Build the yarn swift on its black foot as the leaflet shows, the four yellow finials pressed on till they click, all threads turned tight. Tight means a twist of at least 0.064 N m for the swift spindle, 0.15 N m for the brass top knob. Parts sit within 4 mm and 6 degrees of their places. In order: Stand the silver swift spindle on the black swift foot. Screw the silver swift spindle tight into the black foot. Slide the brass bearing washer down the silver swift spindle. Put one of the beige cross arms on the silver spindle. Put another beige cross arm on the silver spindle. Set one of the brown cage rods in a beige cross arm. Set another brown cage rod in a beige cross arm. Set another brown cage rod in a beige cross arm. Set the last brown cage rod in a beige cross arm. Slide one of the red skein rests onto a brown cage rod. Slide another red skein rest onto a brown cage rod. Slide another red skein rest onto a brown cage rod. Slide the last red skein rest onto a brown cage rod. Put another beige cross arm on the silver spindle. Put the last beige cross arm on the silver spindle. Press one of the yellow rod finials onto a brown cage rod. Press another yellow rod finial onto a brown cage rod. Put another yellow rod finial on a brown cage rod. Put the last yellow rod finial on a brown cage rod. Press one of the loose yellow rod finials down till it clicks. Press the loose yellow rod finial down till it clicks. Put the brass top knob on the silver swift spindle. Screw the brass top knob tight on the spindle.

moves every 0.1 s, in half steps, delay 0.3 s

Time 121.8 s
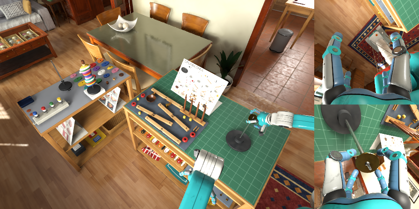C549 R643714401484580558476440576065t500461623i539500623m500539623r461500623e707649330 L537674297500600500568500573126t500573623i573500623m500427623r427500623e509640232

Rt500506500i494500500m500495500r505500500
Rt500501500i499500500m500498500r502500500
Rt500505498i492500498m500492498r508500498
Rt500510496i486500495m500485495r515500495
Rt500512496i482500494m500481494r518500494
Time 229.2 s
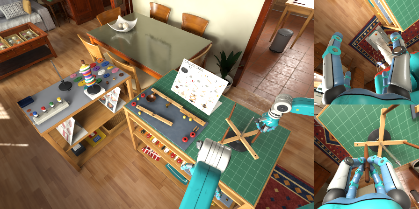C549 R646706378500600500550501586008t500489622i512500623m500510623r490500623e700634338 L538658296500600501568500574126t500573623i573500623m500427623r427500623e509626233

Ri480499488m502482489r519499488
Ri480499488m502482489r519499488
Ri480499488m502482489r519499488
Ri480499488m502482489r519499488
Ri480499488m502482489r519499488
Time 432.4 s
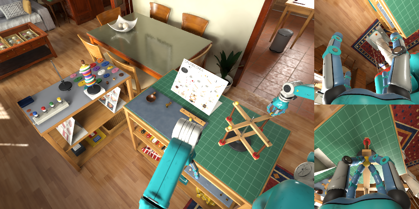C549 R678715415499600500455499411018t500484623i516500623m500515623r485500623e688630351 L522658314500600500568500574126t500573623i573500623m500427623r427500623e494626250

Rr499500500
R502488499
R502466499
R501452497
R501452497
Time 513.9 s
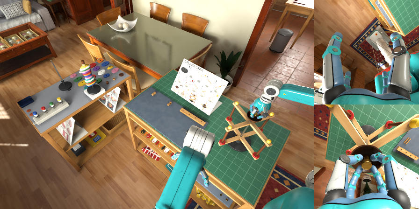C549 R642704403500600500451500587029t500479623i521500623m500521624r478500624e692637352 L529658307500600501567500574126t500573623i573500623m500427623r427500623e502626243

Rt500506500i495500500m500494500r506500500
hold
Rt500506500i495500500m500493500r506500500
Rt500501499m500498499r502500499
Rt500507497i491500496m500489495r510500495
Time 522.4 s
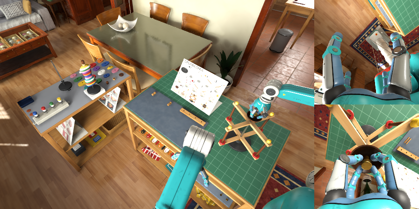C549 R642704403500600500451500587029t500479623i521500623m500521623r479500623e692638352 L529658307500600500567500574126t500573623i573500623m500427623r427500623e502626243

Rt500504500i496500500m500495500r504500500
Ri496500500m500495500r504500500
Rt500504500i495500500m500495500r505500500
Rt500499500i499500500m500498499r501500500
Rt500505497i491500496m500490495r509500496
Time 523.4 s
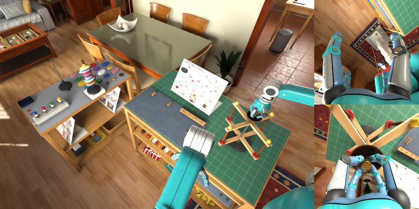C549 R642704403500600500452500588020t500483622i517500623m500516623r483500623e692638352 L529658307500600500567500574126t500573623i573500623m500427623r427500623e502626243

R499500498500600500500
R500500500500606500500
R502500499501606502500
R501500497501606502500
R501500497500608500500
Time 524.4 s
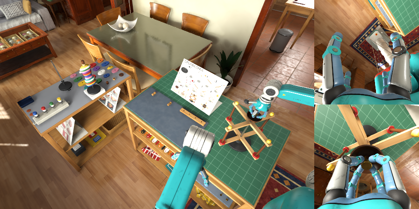C549 R642705403501600500584500555019t500484622i516500622m500516622r484500622e692638352 L529658307500600500567500574126t500573623i573500623m500427623r427500623e502626243

R502500499500606500500
R502500499498606501500
R500500500501606502500
R501500497501606502500
R501500497500606500500
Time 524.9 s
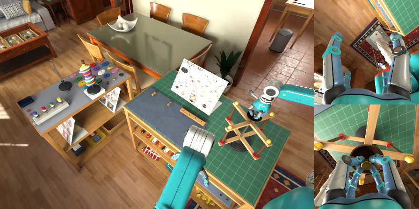C549 R642705403500600500592500460019t500484622i516500622m500516622r484500622e692638352 L529658307500600500567500574126t500573623i573500623m500427623r427500623e502626243

R500500500500606500500
R500500500500606500500
R502500499501606502500
R502500499501606502500
R501500497500606500500
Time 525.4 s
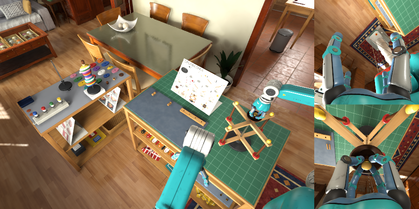C549 R642705403500600500516500401019t500484622i516500622m500516622r484500622e692638352 L529658307500600500567500574126t500573623i573500623m500427623r427500623e502626243

R501502497498606501500
R502502499499604503500
R502500499501606502500
R501500497500606500500
R501502497500606500500
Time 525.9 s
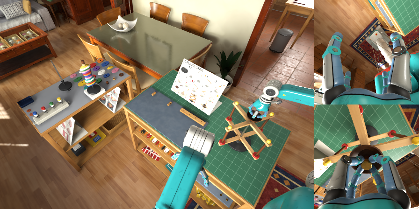C549 R642705403500600500419500441019t500484622i516500622m500516622r484500622e692638352 L529658307500600500567500574126t500573623i573500623m500427623r427500623e502626243

R502502499500600500500
R502500499501566502500
hold
R501500497500504500500
hold
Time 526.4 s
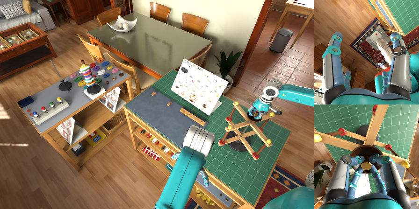C549 R642705403501600500403500524019t500484622i516500622m500516622r484500622e692638352 L529658307500600500567500574126t500573623i573500623m500427623r427500623e502626243

hold
Rt500511494i483499491m500483491r517499491
Rt500504498i493500497m500493497r507500497
Rt500499500i501500500m500501500r499500500
Rt500498500i502500500m500502500r498500500
R502502499t500498500i502500500m500502500r498500500
hold
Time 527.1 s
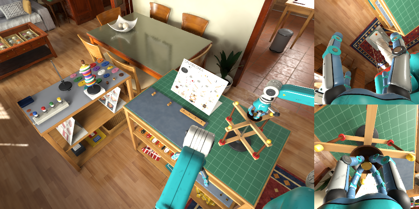C549 R642705403500600500406500535023t500482622i518500623m500518623r482500623e692637352 L529658307500600500567500574126t500573623i573500623m500427623r427500623e502626243

R502502499500496500500
R501502497500460500500
R501502497500420500500i501500500m500501500r499500500
R500502500500398500500t500499500m500502500
R500502500500394500500i501500500r499500500
R502502499501394497500i501500500r499500500
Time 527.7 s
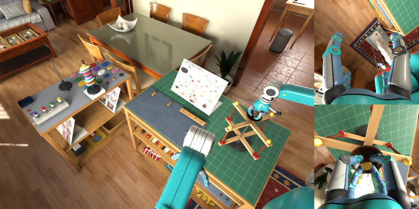C549 R642705403500600500400500505025t500481622i519500623m500519623r481500623e692637352 L529658307500600500567500574126t500573623i573500623m500427623r427500623e502626243

R502500499501396497500t500499501
R501500497500396500500r499500500
R501502497500394500500
R502502499500394500500
R500502500500394500500
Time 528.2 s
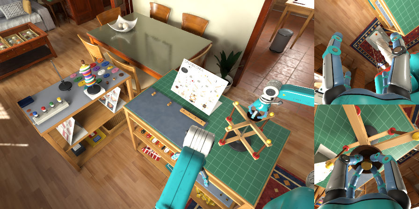C549 R642705403500600500433500425028t500479623i520500623m500521623r479500623e692638352 L529658307500600500567500574126t500573623i573500623m500427623r427500623e502626243

R502502499502394499500
R502502499502394499500
R501500497500396500500
R499500498500396500500
R502502499502394499500
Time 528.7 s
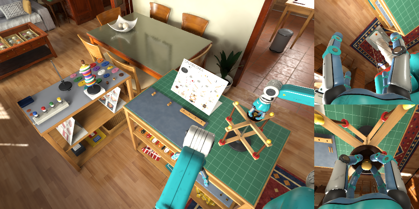C549 R642705403500600500527500404029t500479623i521500623m500521623r479500623e692638352 L529658307500600500567500574126t500573623i573500623m500427623r427500623e502626243

R502502499502392499500
R502502499501394497500
R502502499499394498500
R500502500500394500500
R500500500500394500500
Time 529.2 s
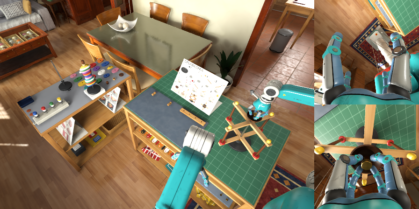C549 R642705403500600500596500470029t500479623i521500623m500521623r479500623e692637352 L529658307500600500567500574126t500573623i573500623m500427623r427500623e502626243

R501500497500394500500
R501502497500396500500
R502502499502394499500
R502502499502394499500
R502500499499394498500
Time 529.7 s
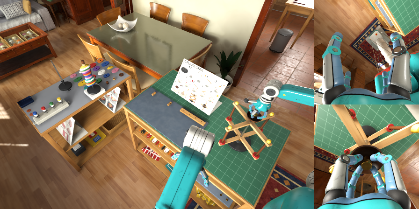C549 R642705403500600500577500564029t500479623i521500623m500521623r479500623e692638352 L529658307500600500567500574126t500573623i573500623m500427623r427500623e502626243

R502502499499394498500
R500502500500394500500
R501502497500398500500
R501502497500434500500
hold
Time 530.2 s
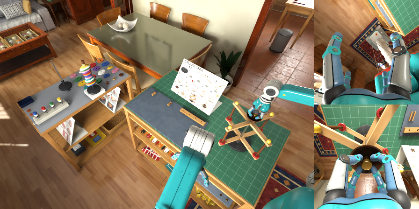C549 R642705403500600500488500599029t500479623i521500623m500521623r479500623e692638352 L529658307500600500567500574126t500573623i573500623m500427623r427500623e502626243

R502500499500496500500
hold
hold
Rt500504500i498500500m500497500r503500500
R500502500t500505500i496500500m500495500r505500500
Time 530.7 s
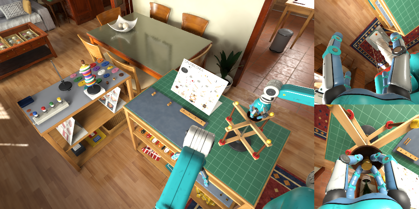C549 R642705403500600500450500587029t500479623i521500623m500521623r479500623e692638352 L529658307500600500567500574126t500573623i573500623m500427623r427500623e502626243

Rt500505500
Rt500502500i496500500m500495500r505500500
Rt500503499i498500499m500497499r503500499
Rt500509495i489500495m500488494r512500494
Rt500515492i481500490m500481489r520500489
Rt500517491i478500488m500478487r522500487
R501502497500504500500i479500488
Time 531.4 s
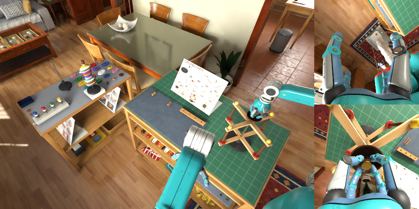C549 R642705403500600500450500587020t500483623i517500623m500517623r483500623e692638352 L529658307500600500567500574126t500573623i573500623m500427623r427500623e502626243

R501502497500540500500
R502502499500582500500
R502502499500602500500
R502502499500604500500
R502502499501606502500t500511495i486500493m500484492r515500492
R502502499501606502500m500485492
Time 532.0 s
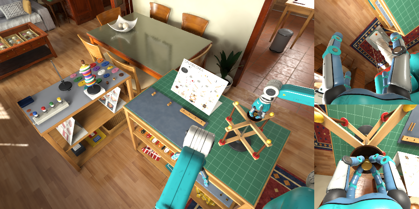C549 R642705403500600500489500599019t500484623i516500622m500516623r484500623e692638352 L529658307500600500567500574126t500573623i573500623m500427623r427500623e502626243

R501502497500606500500t500511494
R500502500500606500500
R500502500501606502500
R502502499501606502500
R501502497501606502500
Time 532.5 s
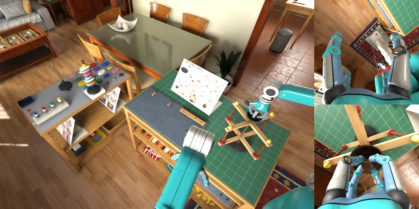C549 R642705403500600500577500563020t500484623i517500623m500517623r484500623e692638352 L529658307500600500567500574126t500573623i573500623m500427623r427500623e502626243

R502502499498606501500
R502502499498608501500
R501502497501606502500
R501502497501606502500
R500502500500606500500
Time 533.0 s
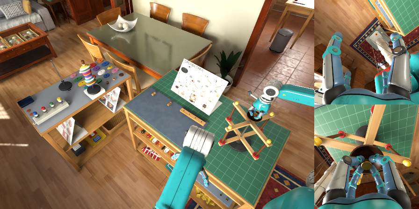C549 R642705403500600500595500469020t500484623i516500623m500517623r484500623e692638352 L529658307500600500567500574126t500573623i573500623m500427623r427500623e502626243

R500502500500606500500
R502502499501606502500
R501502497501606502500t500512494i484500492m500484492r516500492
R501502497498606501500
R502502499498606501500
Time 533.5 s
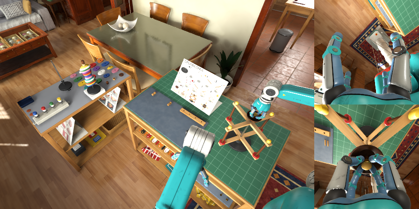C549 R642705403500600500526500403020t500484623i517500623m500517623r484500623e692638352 L529658307500600500567500574126t500573623i573500623m500427623r427500623e502626243

R500502500501606502500
R501502497501606502500
R501502497500608500500
R500502500498608501500
R500502500499606503500
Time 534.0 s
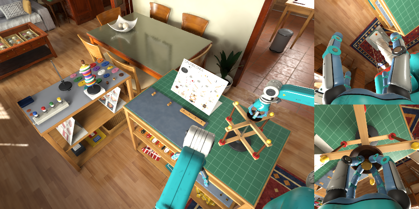C549 R642705403500600500426500433020t500484623i516500622m500517623r483500623e692637352 L529658307500600500567500574126t500573623i573500623m500427623r427500623e502626243

R502502499501604502500i486500492m500485492r515500492
R501502497500602500500
R500502500500568500500
R500502500t500511495i486500493
R502502499500504500500
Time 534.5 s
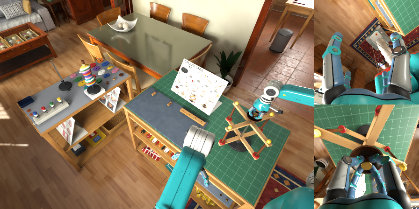C549 R642705403500600500401500516020t500484623i516500622m500517623r483500623e692638352 L529658307500600500567500574126t500573623i573500623m500427623r427500623e502626243

hold
Rt500509496i488500495m500488494r512500494
Rt500503498i495500498m500495498r505500498
Rt500499500i501500500m500501500r499500500
Rt500498500i502500500m500502500r498500500
Rt500497500i503500500m500503500r497500500
hold
Rm500501500r499500500
Rt500499500r499500500
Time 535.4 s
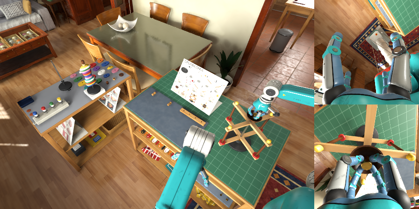C549 R642705403500600500407500536024t500481623i519500623m500519623r481500623e692638352 L529658307500600500567500574126t500573623i573500623m500427623r427500623e502626243

R501502497500496500500m500501500
R499502498500460500500
R500502500500418500500
R502500499500400500500i501500500
R502500499500394500500
R501500497502394499500
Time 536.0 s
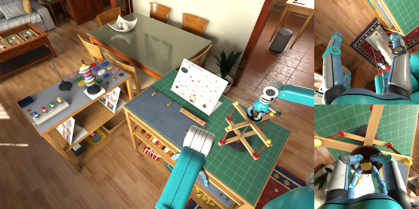C549 R642705403500600500400500506028t500479623i520500623m500521623r479500623e692638352 L529658307500600500567500574126t500573623i573500623m500427623r427500623e502626243

R501502497502394499500
R502502499500394500500
R500502500500394500500
R500502500502394499500
R502502499501394497500
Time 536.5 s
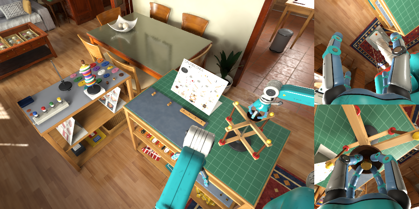C549 R642705403500600500433500426028t500479623i521500623m500521623r479500623e692637352 L529658307500600500567500574126t500573623i573500623m500427623r427500623e502626243

R502502499499394498500
R501502497500394500500
R501500497500394500500
R502500499502394499500
R500502500502394499500
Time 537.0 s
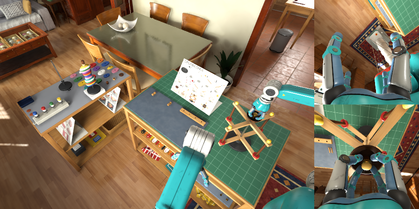C549 R642705403500600500526500403028t500479623i521500623m500521623r479500623e692638352 L529658307500600500567500574126t500573623i573500623m500427623r427500623e502626243

R502502499500394500500
R502502499500394500500
R502502499500394500500
R499502498501392497500
R499502498502392499500
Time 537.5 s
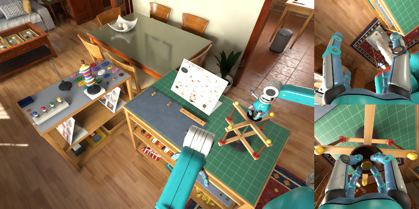C549 R642705403500600500595500469028t500479623i521500623m500521623r479500623e692638352 L529658307500600500567500574126t500573623i573500623m500427623r427500623e502626243

R502500499500394500500
R502500499499394498500
R502502499499394498500
R502502499500394500500
R502502499500396500500
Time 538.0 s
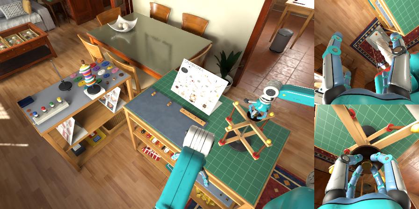C549 R642705403500600500577500564028t500479623i521500623m500521623r479500623e692638352 L529658307500600500567500574126t500573623i573500623m500427623r427500623e502626243

R501500497500394500500
R501502497500394500500
R500502500502398499500
R500502500502434499500
R502502499500476500500
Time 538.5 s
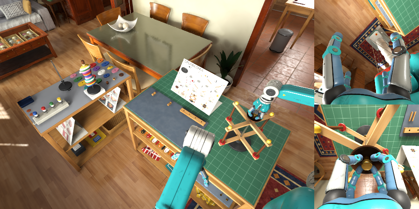C549 R642705403500600500478500598028t500479623i521500623m500521623r479500623e692638352 L529658307500600500567500574126t500573623i573500623m500427623r427500623e502626243

hold
R502502499500500500500
Rt500503500i498500500m500497500r503500500
Rt500505500i496500500m500496500r505500500
Rt500505500m500496500
R501500497i496500500m500495500r505500500
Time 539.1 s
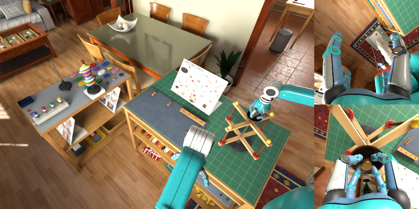C549 R642705403500600500451500587028t500479623i521500623m500521623r479500623e692638352 L529658307500600500567500574126t500573623i573500623m500427623r427500623e502626243

Rt500501499i500500501m500499500r501500500
Rt500507497i492500497m500491496r509500496
Rt500513493i484500491m500483490r518500490
Rt500517491i478500487m500477487r523500486
R500500500500504500500m500478487
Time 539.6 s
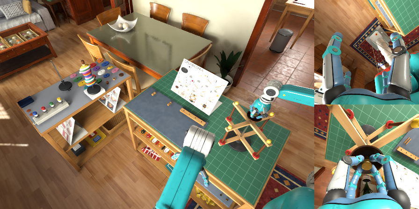C549 R642705403500600500451500587022t500482624i519500624m500518624r482500624e692638352 L529658307500600500567500574126t500573623i573500623m500427623r427500623e502626243

R500500500500540500500m500479488
R499500498500580500500i480500489
R501500497500600500500
R502500499501606502500
R500500500501606502500
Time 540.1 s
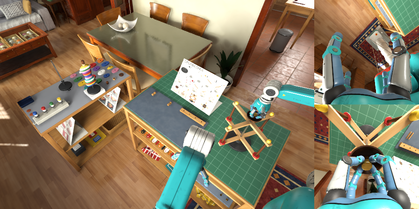C549 R642705403500600500479500598019t500484623i517500622m500516622r484500623e692638352 L529658307500600500567500574126t500573623i573500623m500427623r427500623e502626243

R500500500501606502500
R502500499501606502500
R502500499500606500500
R500500500498606501500
R500500500499606503500
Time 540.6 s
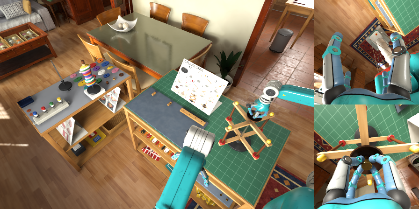C549 R642705403500600500570500571019t500484623i517500622m500516622r484500623e692638352 L529658307500600500567500574126t500573623i573500623m500427623r427500623e502626243

R502500499501606502500
R501500497500604500500
R502502499500606500500
R502502499500606500500
R501500497500606500500
